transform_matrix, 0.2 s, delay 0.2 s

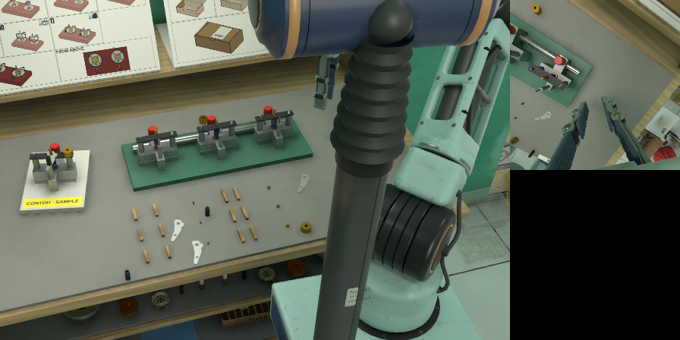R 579 -81 110, 0 1 -100, 78 -63 0, 31. Camera -565 379 979, 72 -20 -66, -24 -97 2
matrix: 0.628 0.778 0.001 0.579 0.778 -0.628 0.009 -0.081 0.007 -0.005 -1.000 0.110; gripper: 0.031

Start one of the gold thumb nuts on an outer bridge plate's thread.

matrix: 0.236 0.972 -0.002 0.564 0.972 -0.236 0.003 -0.140 0.003 -0.003 -1.000 0.063
